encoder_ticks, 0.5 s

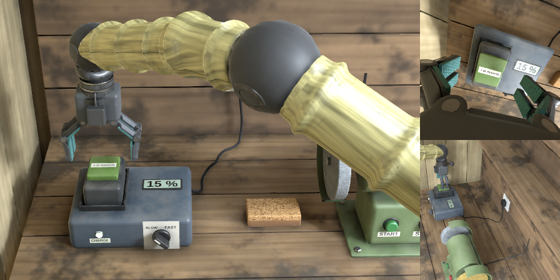R joints 119 -14 -23 56 28 -69 35, 985 -175 166, 0 0 -100, -71 -70 0, 112. Torso joints 621. Camera 55 521 930, 57 -62 -54, -73 -68 1
3407,1888,1792,2681,2371,1264,2443,112,621

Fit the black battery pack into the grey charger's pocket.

3440,1895,1791,2651,2357,1204,2455,112,621
